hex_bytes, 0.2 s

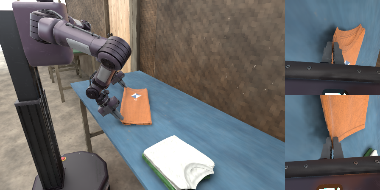R -113 534 818, 61 79 2, 79 -61 2, 4. L -127 535 1261, 61 79 2, 79 -62 3, 4. Base. Camera 568, 0 43 90, 100 -1 0

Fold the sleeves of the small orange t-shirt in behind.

800800800800800800FF0800800800800800800FFF800800800
